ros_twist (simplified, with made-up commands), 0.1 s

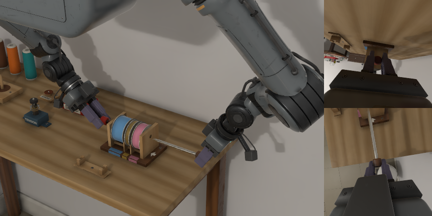R 323 -148 64, 0 50 -87, 100 1 1, 23. L 329 202 59, 0 -76 -65, 100 0 0, 23. Base. Camera -690 -705 909, 71 48 -51, 55 -83 -2

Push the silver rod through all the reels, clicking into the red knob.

right_twist: {linear: {x: 0.012, y: 0.004, z: 0.006}, angular: {x: 0.00, y: 0.00, z: 0.00}}
right_gripper: {position: 0.000}
left_twist: {linear: {x: 0.000, y: 0.000, z: 0.000}, angular: {x: 0.00, y: 0.00, z: 0.00}}
left_gripper: {position: 0.000}
cmd_vel: {linear: {x: 0.000, y: 0.000}, angular: {z: 0.00}}
